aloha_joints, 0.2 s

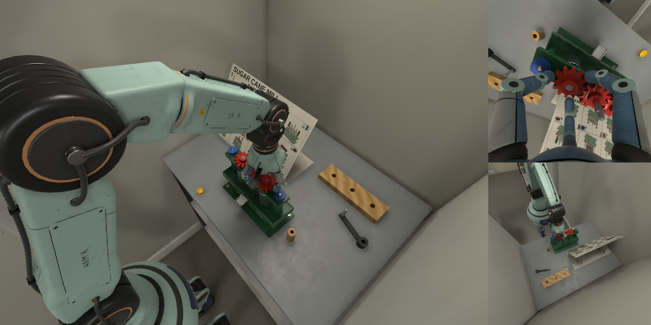R joints -4 14 110 -3 50 -84, 439 23 1056, 0 -3 -100, 1 100 -3, 54, tips 0 -35 146, 30 18 146, -30 17 146. Torso joints 311. Base. Camera 193 -245 1659, 32 48 -82, 77 -63 -7
[-0.070, 0.252, 1.924, -0.047, 0.878, -1.460, 0.38, 0.000, -0.035, 0.146, 0.030, 0.018, 0.146, -0.030, 0.017, 0.146, 0.311, 0.000, 0.000, 0.000]

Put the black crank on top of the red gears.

[-0.070, 0.248, 1.922, -0.047, 0.884, -1.461, 0.40, 0.000, -0.037, 0.146, 0.031, 0.018, 0.146, -0.031, 0.018, 0.146, 0.311, 0.000, 0.000, 0.000]
